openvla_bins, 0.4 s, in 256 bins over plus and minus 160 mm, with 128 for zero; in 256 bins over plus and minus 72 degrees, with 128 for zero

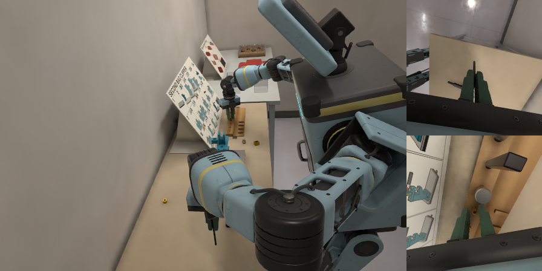R 159 -106 1715, 11 85 51, 93 -27 26, 18. L 27 246 813, 11 85 52, -98 2 19, 5. Base. Camera 851, -11 -85 -52

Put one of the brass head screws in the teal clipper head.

128 128 128 128 128 128 0 128 128 128 128 128 128 1 128 128 128
